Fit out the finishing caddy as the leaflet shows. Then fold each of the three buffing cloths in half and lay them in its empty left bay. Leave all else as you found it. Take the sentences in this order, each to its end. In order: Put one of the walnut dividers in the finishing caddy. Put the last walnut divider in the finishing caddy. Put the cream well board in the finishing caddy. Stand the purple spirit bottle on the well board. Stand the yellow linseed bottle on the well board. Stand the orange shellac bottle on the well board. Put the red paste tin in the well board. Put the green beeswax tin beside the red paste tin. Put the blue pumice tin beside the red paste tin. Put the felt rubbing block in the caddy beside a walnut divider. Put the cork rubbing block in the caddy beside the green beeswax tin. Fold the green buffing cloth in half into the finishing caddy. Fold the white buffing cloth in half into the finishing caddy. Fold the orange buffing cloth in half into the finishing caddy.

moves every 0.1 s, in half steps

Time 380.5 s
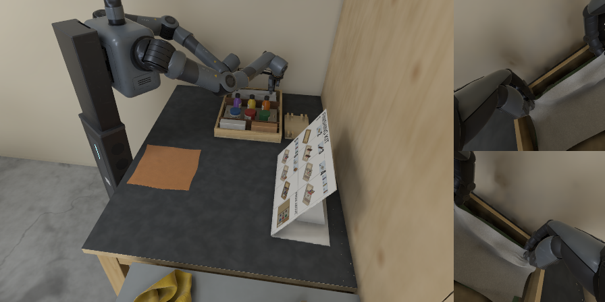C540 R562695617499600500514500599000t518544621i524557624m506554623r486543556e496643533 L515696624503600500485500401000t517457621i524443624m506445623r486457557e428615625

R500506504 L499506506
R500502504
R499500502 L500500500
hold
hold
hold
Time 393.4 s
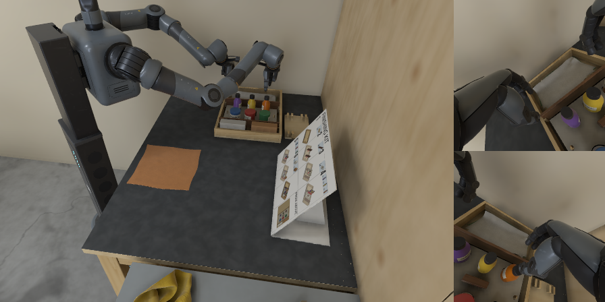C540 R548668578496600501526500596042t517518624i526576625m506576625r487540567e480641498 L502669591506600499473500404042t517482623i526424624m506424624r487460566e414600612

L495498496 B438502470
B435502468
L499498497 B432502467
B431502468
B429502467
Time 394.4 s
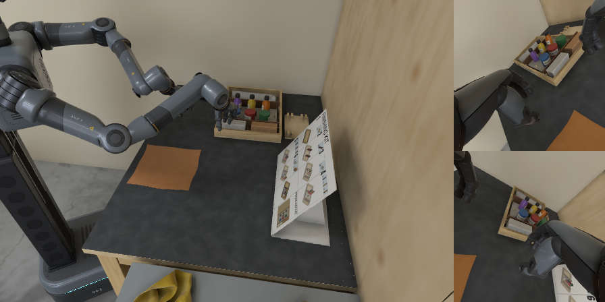C540 R494667494496600502549500587042t517518624i526576625m506576625r487540567e409641434 L452668518506600498450501413042t517482623i526424624m506424624r487460566e373600560

B445502475
B451501478
B457501481
B464501483
R503502503 L503502503 B471501486
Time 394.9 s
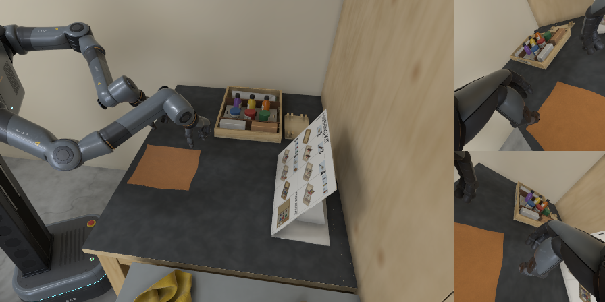C540 R472667470497600502556500583042t517518624i526576625m506576625r487540567e380641415 L432668497506600497443501418042t517482623i526424624m506424624r487460566e356600544

R503502503 B479501491
B487501495
hold
hold
hold
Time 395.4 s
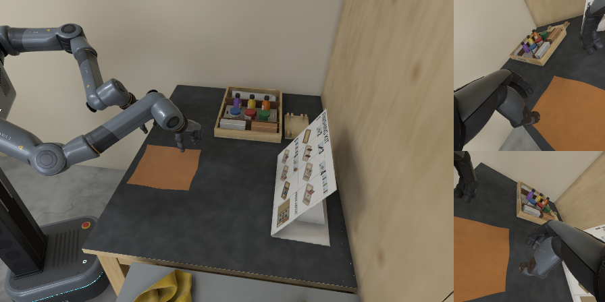C540 R465667464497600502558500582042t517518624i526576625m506576625r487540567e374641412 L425668491505600497441501419042t517482623i526424624m506424624r487460566e351600541

hold
hold
hold
hold
hold
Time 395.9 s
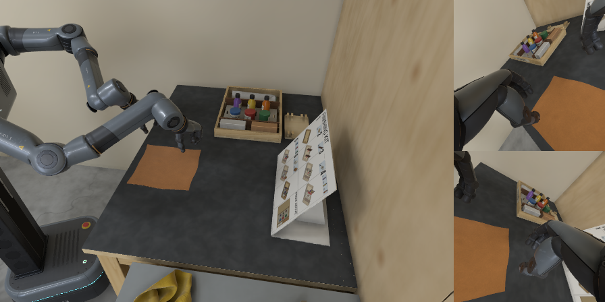C540 R465667464497600502558500582042t517518624i526576625m506576625r487540567e374641412 L426668491505600497441501419042t517482623i526424624m506424624r487460566e351600541

B500500500
R496502498500504500500 L501502503500504500500
R490504498500508500500 L502504505500508500500
R486508498500514500500 L507510510500514500500
R484512497500520500500 L510514513500520500500
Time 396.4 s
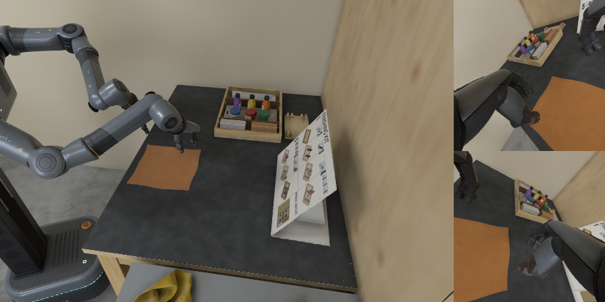C540 R463668463497600503563500578042t517518624i526576625m506576625r487540567e372643410 L427670492505600497436501423042t517482623i526424624m506424624r487460566e351600543

R478518495500524500500 L512518518502524501500
R475520493498528499500 L513520521502528501500
R472522494498530499500 L513520519500530500500
R472522494500530500500 L514520522500530500500
R472520494500530500500 L514520522500532500500e494502528
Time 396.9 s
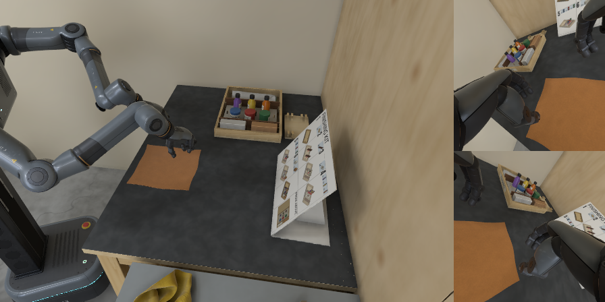C540 R457674461498600503581500559042t517518624i526576625m506576625r487540567e363653406 L430675497503600497419501442042t517482623i526424624m506424624r487460566e349602550

R472520494498532499500 L514520522500532500500e492500527
R473522492498532499500 L516520523500530500500e491502525
R472522494500530500500 L515522520500530500500
R472526494500530500500 L515524520501530498500
R471530496498530499500 L514528517500530500500
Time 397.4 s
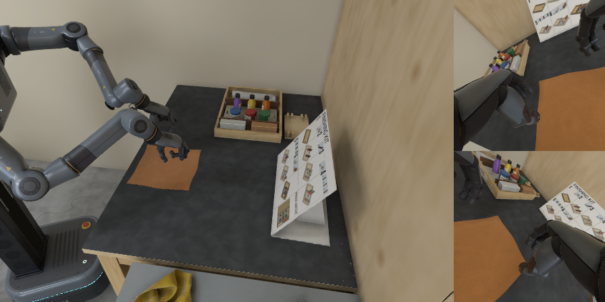C540 R449680459500600504595499533042t517518624i526576625m506576625r487540567e354661405 L434681503502600497405501468042t517482623i526424624m506424624r487460566e347603557

R469536497498530499500 L514532513500530500500
R466540498499530502500 L513540510500530500500
R466544498499528502500 L512544507500528500500
R467544501500526500500 L512544503500528500500e501520494
R469542501500524500500 L510542502501524498500e501518492
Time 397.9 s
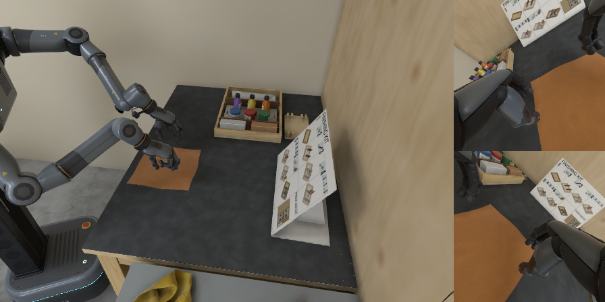C540 R442689459500600503600499508042t517518624i526576625m506576625r487540567e344668407 L437691506500600497400500493042t517482623i526424624m506424624r487460566e346609557

R472538499500522500500 L509536504501520498500
R478530499500518500500 L508530501500516500500
R482524501500514500500 L506524501498514499500
R487518501498510499500 L504516502498510499500
R491514500497506501500 L502510501500506500500
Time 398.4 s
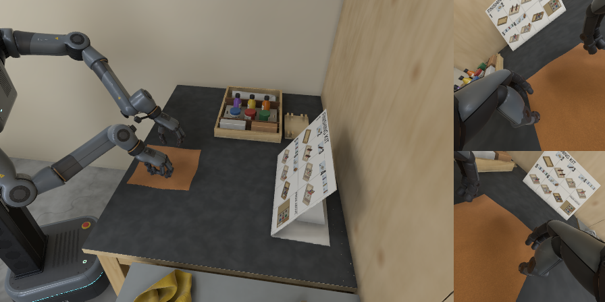C540 R435698459501600503599499490042t517518624i526576625m506576625r487540567e337671409 L439700506500600496401501511042t517482623i526424624m506424624r487460566e346613555

L500506500
hold
R500500500 L500500500
hold
L500500500
R498504499 L498506499500502500500
R499512497 L498512499
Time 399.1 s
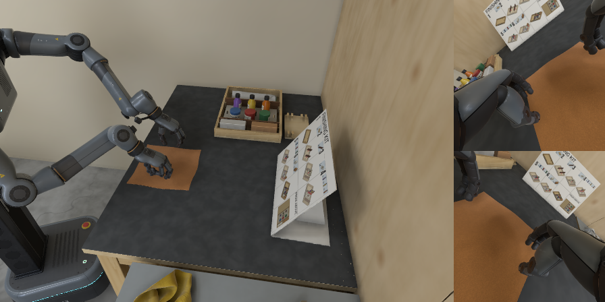C540 R435699459501600503599499489042t517518624i526576625m506576625r487540567e337672410 L440701506500600497401501512042t517482623i526424624m506424624r487460566e346614555

R499518497 L498518499
R499518497 L496520498
R497520497502502501500 L496520498502500501500
R497518497 L496518498
R499514497 L498516499
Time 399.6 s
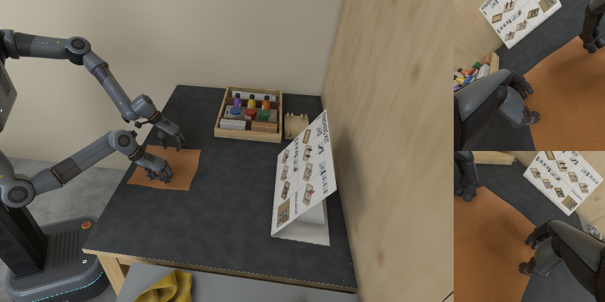C540 R434704458500600503599500488042t517518624i526576625m506576625r487540567e335672409 L439706506500600497401500513042t517482623i526424624m506424624r487460566e346617553

R500510500 L499510502
L499506502
hold
hold
hold
R500502500
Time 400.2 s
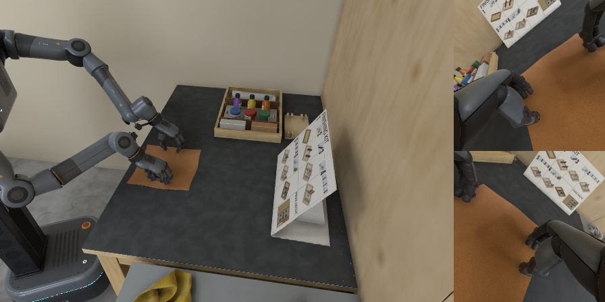C540 R434706458501600504599500488042t517518624i526576625m506576625r487540567e335672409 L439708506500600497401500513042t517482623i526424624m506424624r487460566e346618553

R500504500 L500502500
R500506500 L500504500
R498508499 L498506499
R498510499 L500506500
L500506500
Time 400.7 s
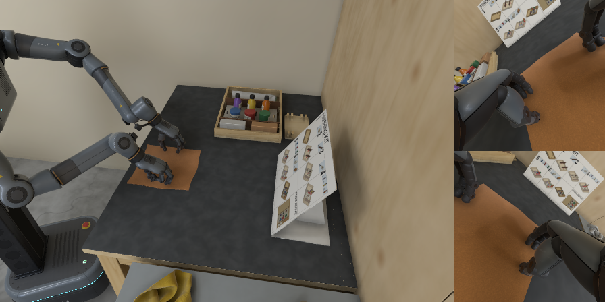C540 R434707458501600504599499488042t517518624i526576625m506576624r487540567e335672409 L438709506500600497401500513042t517482623i526424624m506424624r487460566e346619553

L500508500
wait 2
L500508500
hold
Lm500500501
Rt500503500i500499500 Lt500497500m500501500
Rt501508499i500496500m500497500r500500499 Lt501489499i500504500m500504500r500499498
R500510500t501513498i500494499m500495499r500500497 Lt501482497i499507499m500507498r500500497
Rt501513498i500494499m500493499 Lt502479496i499509499m500509498
Rt501514497i499492498m500491498r500500497 Lt502481495i499510498m500512497r500500497
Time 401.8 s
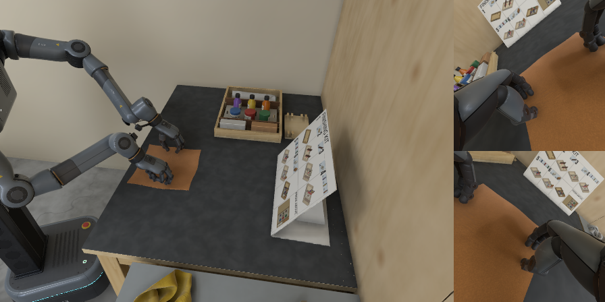C540 R435707458502600503599499488028t518529622i526571624m506574624r487540564e335672409 L439709506500600497401500513023t518468621i526430624m506428623r487460564e346620552

Rt500508498m500492499r500500497 L498506499t501491498i500506499m500508499r500500497
Rt499489502i500503501m500499501r500500503 L496508498t498516503i500496501m500496502r500500504
R500500500500500500500t499486503m500501502 L500500500500500500500t498519505i501494502r500500505
Rm500501502 Li501493502
Rt500494501 Lt500509501m500495501
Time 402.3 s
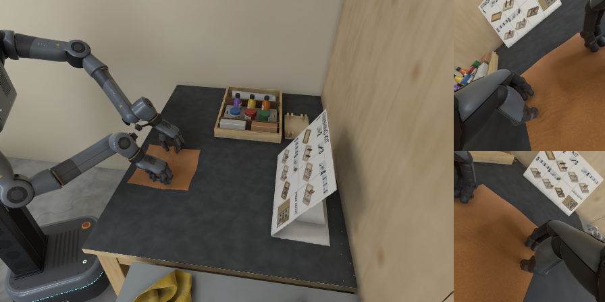C540 R435707458502600503599498488031t517524623i526571625m506571624r487540566e335672409 L439709506501600497401501512029t517474623i526428625m506429624r487460567e346620552

Rt500496500 Lt500507501i500499500m500497501
Rt499496500m500502501 Lt499507501i500501500m500497501
Rt499496500m500503501 Lt499506501
Rt500498500 Lm500498501
Rt500501500m500503501 Lt499505500
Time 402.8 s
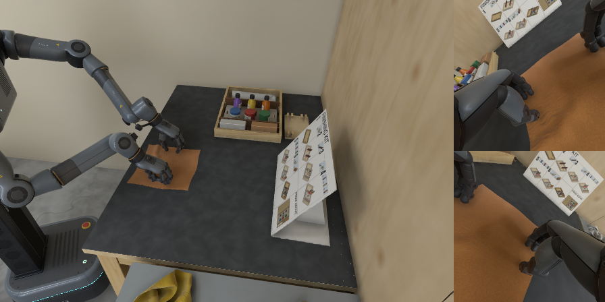C540 R435707458502600503599499488035t517520623i526572625m506571624r487540566e335672409 L439709506500600497401501512034t517478624i526428625m506428625r487460567e346620552

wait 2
R500506500m500504501 L500506500
hold
R502508501 L498508499t500501501
R502508501
Lt500500501
Rm500504502 L500510500t500501500
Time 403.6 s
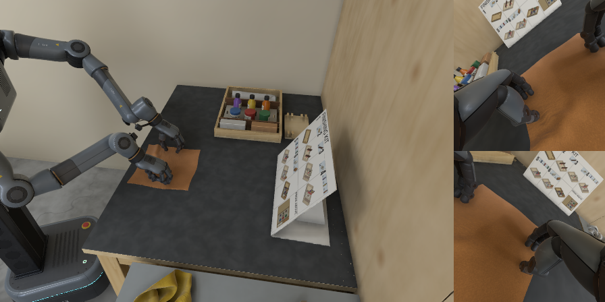C540 R435707458502600503599498488034t517521623i526572625m506572624r487540566e335672410 L439709506500600497401501512036t516480624i526428625m506427625r487460567e346620552

Lt500501500
R502510501m500501501 Lt500497500i500502500m500501500
Rt501511498i500495499m500496499r500500499 L500508500t501489498i500506499m500505499r500500499
R502508501t502521495i499490498m500491497r500500497 Lt502481496i499510498m500509498r500500497
Rt503528492i499487497m500487496 Lt502476493i499511497m500512496
R500508500t502521493i499489497m500487496r500500497 L500508500t502479493i499510497m500512496r500500497
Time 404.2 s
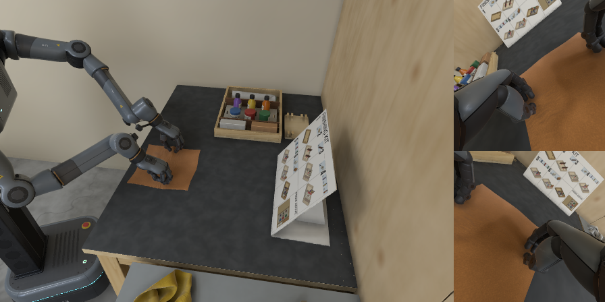C540 R436707458502600503599498488003t519543618i525563623m506562621r487540564e335672410 L439709506500600497401501512007t518460619i525438623m506435622r487460564e346620552

Rt501511497i499491498m500492498r500500497 Lt501490497m500508498r500500497
R496506500t498482507i501507502m500505504r500500503 Lt501494499i500506499m500506499r500500497
Ri500505503 L498504499t500499501m500503500r500500497
Ri500506502 L500506500t499502502i500503500m500501501r500500497
R500510500i500505502m500506502 Lt499505503i500502501m500499502
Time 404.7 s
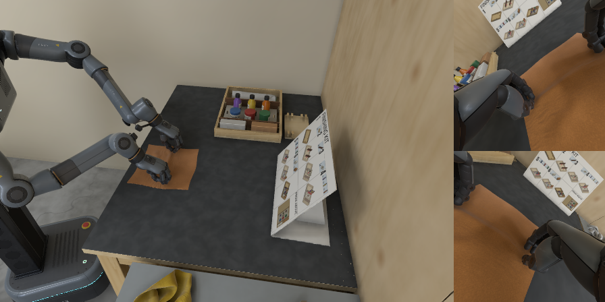C540 R435707458502600504599498488011t518534622i525563624m506561623r487540566e335672410 L439709506501600497401501512000t518454619i525441623m506442622r487460560e346620552

Rt499491502 L500508500t499507503i500501501m500498502r500499497
R500510500t499491502i500505502m500506502 Lt499507503
Rt499494501i500501501m500502501 L500510500r500499500
Rm500501502 Lt500506502i500498501m500497502r500501504
R501510498t499495502 Lt499508502i500496501m500496502r500501508
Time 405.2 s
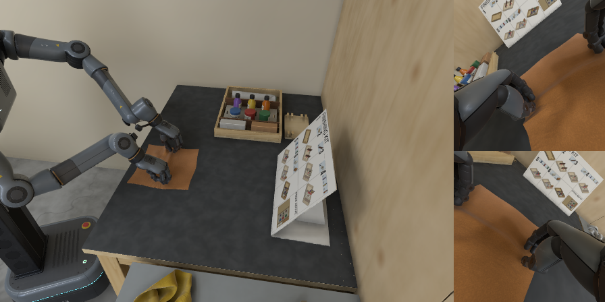C540 R435707458502600504599498488015t517531623i525563625m506563624r487540566e335672410 L439709506501600497401501512002t518460622i525442624m506442623r487459560e346620552

Lt499509502i500495501m500495502r500501508
R500510500t499496501 L500510500t499511502i501494501
L500508500t499512502i501494501m500494502
R500510500t500502500i500497500m500499500 Lt499510502i500496501m500496502
Rt500507499i500495499m500497499r500500499 Lt500506502i500497501
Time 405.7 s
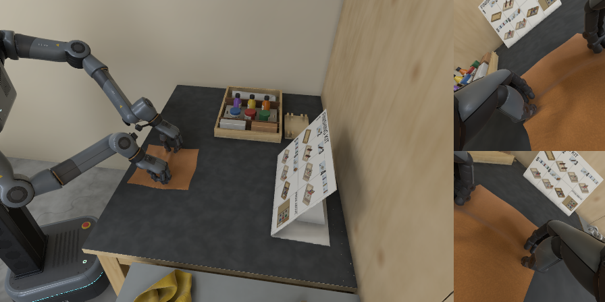C540 R435707458502600503599498488015t517531624i525563625m506562625r487540566e335672410 L439709506501600497401501512010t517465622i525438624m506440623r487460567e346620552

Rt501512497i499494498m500495498r500500497 Lt500497500i500501500m500501500r500500499
Rt501512496i500494498m500494498 Lt501491498i500504499m500503499r500500497
Rt501508497i500498499m500497499r500500497 Lt501488496i499506498m500505498
Rt500495501i500503501m500503501r500500503 Lt501490497r500500497
Rt499495502i500503501m500502501 Lt502486495i500506498m500506498r500500497
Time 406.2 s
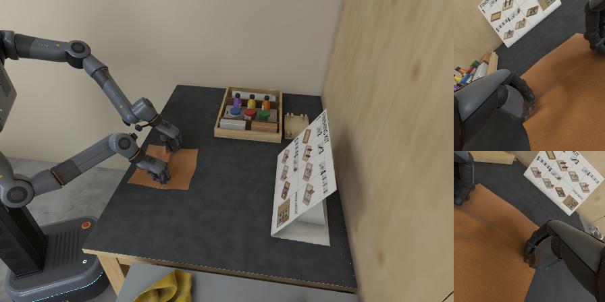C540 R435707458502600504599499488001t518539621i524556623m506557623r487540565e335672410 L439709506500600497401501513000t518456620i524443622m506444622r487460563e346620552

R503506499t500502500i500500501m500500501r500500501 Lt501491497r500500497
R501508498t501509497i500497499m500496499r500500497 Li500504499r500500497
Rt501512496i500495499m500494498 Lt501494498r500500497
Rt502515494i499492497m500492497r500500497 Lt502490495i499507498m500505498
Rt501512495r500500497 Lr500499498
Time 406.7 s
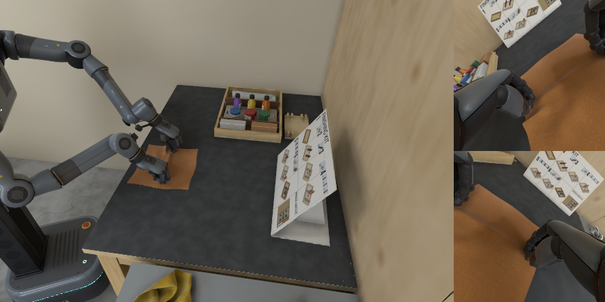C540 R435707458502600504599498488000t518546620i524555623m506552621r487540562e335672410 L439709506501600497401501513000t518453619i524443623m506447621r487460559e346620552

R502500501500500500500t499491504i500502502m500504503r500500504 L502500501500500500500t502490496r500499498
Rt500495502i500501501m500503502r500500504
Rt501505499i500496499m500498500r500501502 Li499508498r500499499
R500502500t502517493i499492497m500492497r500500497 L500502500t502489496m500504499
Rm500492497r500500497 Lt502489495r500498499
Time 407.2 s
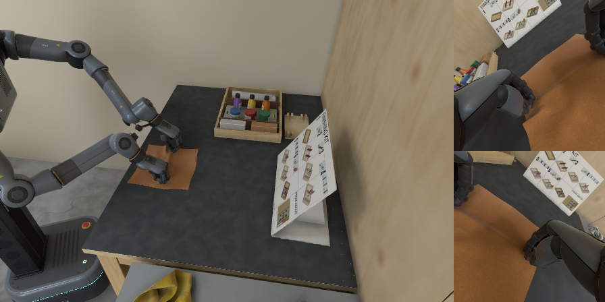C540 R435707458502600504599498488000t517545621i524555624m506552622r487540563e335672410 L439709506501600497401501513000t518453620i524444623m506447622r487458557e346620552

Rt500492502i500503501m500505502r500499500 Lt499512503i500497501m500494503r500500502
R500500500t500485503i501509501m500511502r500500504 L500500500t499517503i501491501m500488502r500502507
R500498500t500481503i502516501m500511501 L500496500t499522503i502483501m500488502r500502507
R502492501499500502500t500479501i502521500m500521501 L502492501t500523501i502477500m500480501r500501506
R502488501t500477500i502517500m500520501 L501488498t500520500i501485500m500483501r500500504
